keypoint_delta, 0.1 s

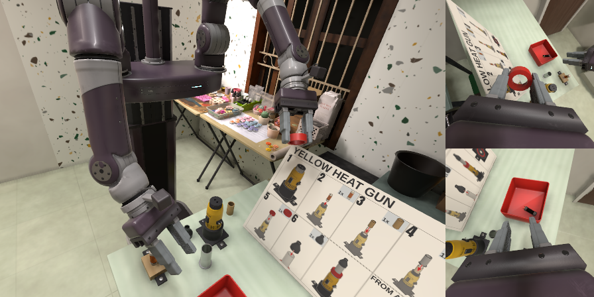R -39 419 260, 61 72 -33, -46 -1 -89, 40. L 207 240 472, 3 70 -71, -100 0 -5, 45. Base. Camera 1363, 5 52 85, 99 -10 0

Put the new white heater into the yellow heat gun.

R454496530499502510504503508 L500500500510500500490500500 B500500500
